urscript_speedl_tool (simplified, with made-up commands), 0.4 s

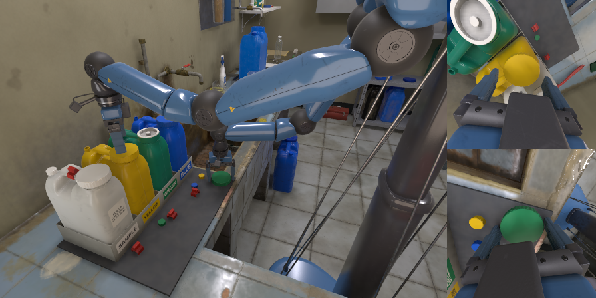R -19 689 862, 0 100 0, 100 0 7, 94. L -321 383 659, 0 100 0, 32 0 -95, 94. Base. Camera 1039, -1 53 85, 100 1 0

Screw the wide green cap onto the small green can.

right: speedl(in_tool([-0.002, 0.001, 0.006, 0.00, 0.00, 0.00]), a=5)
right: rq_move(109)
left: speedl(in_tool([0.000, 0.000, 0.000, 0.00, 0.00, 0.00]), a=5)
left: rq_move(0)
set_base([0.000, 0.000, 0.000])
